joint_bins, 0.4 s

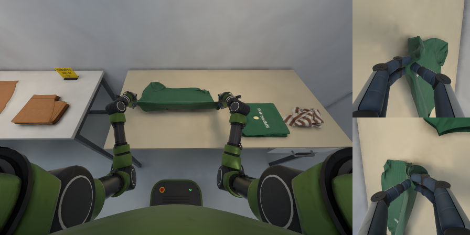R joints 15 7 107 32 -51 139, 655 -305 938, 51 -1 -86, -82 -30 -49, 0, tips 0 -7 142, 12 8 144, -12 9 144. L joints 13 7 107 31 -50 140, 658 290 937, 52 0 -86, 81 -31 49, 0, tips 0 5 141, 12 -7 145, -12 -7 144. Torso joints 614. Base. Head 0 57. Camera 104 0 1606, 54 0 -84, 0 -100 0

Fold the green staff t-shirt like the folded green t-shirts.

135 105 136 142 136 110 0 128 128 128 128 128 128 128 128 128 132 105 137 139 138 113 0 128 128 128 128 128 128 128 128 128 128 128 128 128 128 128
